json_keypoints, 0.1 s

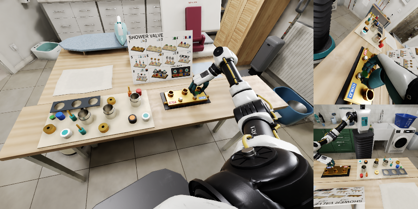R 435 -513 77, 0 0 -100, 36 93 0, 16, tips 15 32 124, 23 63 125, 6 64 125, -10 43 56, -22 42 51. Base. Camera 81 -44 630, 54 -32 -78, -48 -88 2
{"arm": {"points": [435.1, -512.7, 197.1, 428.8, -529.7, 77.1, 442.0, -496.1, 77.1], "thumb": [15.1, 31.9, 123.6], "index": [23.3, 62.5, 124.8], "middle": [6.4, 63.6, 124.6], "ring": [-10.2, 42.5, 55.9], "little": [-22.1, 41.6, 50.8]}, "base": [0.0, 0.0, 0.000]}

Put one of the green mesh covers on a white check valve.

{"arm": {"points": [434.7, -513.2, 195.3, 430.9, -523.6, 75.3, 438.8, -503.5, 75.2], "thumb": [15.7, 44.7, 120.0], "index": [22.5, 56.8, 122.4], "middle": [6.2, 57.9, 122.1], "ring": [-10.7, 42.0, 56.4], "little": [-21.5, 41.7, 51.4]}}
